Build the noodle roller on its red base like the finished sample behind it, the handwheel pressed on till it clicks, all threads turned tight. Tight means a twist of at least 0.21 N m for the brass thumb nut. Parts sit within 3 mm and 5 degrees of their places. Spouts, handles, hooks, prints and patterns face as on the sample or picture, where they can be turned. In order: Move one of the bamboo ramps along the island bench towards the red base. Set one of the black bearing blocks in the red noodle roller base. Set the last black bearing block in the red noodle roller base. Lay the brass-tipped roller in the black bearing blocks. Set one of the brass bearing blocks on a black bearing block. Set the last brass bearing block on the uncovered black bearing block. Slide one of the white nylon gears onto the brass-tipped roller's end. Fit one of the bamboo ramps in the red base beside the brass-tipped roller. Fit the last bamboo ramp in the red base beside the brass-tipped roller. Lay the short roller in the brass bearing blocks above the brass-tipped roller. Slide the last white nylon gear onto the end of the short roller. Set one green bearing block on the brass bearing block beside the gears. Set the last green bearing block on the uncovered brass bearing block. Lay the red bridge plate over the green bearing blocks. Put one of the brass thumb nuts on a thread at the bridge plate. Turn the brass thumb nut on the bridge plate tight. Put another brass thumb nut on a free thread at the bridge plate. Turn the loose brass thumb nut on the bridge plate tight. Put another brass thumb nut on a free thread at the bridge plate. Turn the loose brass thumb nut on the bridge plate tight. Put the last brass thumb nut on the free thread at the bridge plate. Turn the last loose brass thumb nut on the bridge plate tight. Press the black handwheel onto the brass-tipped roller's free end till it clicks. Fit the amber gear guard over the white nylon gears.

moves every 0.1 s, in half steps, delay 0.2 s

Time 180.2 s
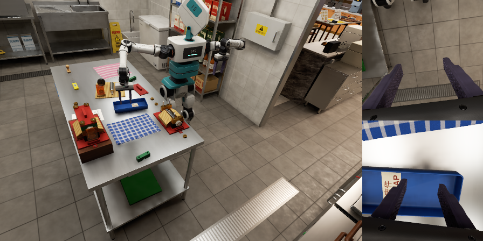C539 R414733578500600500403500474061e407645651 L602687650500600500585500553080e652638702

hold
B492500500
B478500499
B463500498
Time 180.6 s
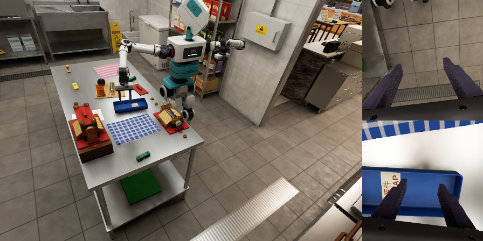C539 R413733579499600500403499474061e407645652 L601688650499600500585500553080e652638703

B452500498
B445500498
B444500497
B448500497
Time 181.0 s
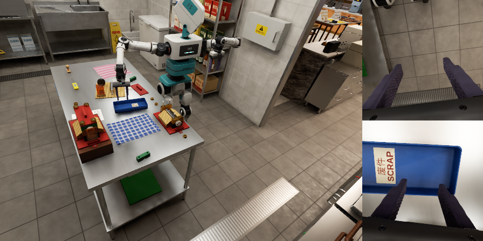C539 R402733597499600500403499475061e396645669 L590687667500600500585500552080e642638719

B457500498
B469500499
B485500499
B493500500
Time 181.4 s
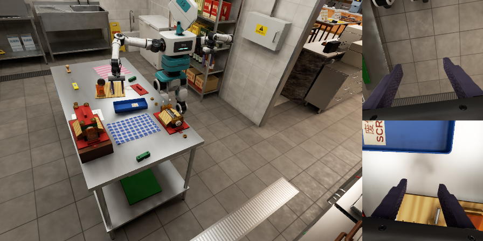C539 R391732614500600499403500475061e387645684 L580687683500600500586500552080e633638732

B486500500
B470500500
B456500500
B447500501
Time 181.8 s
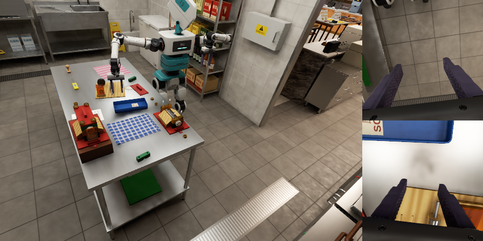C539 R388733620499600500403499475061e382645693 L577688689499600501586500552080e628638741

B443500501
B444500501
B450500500
B460500500
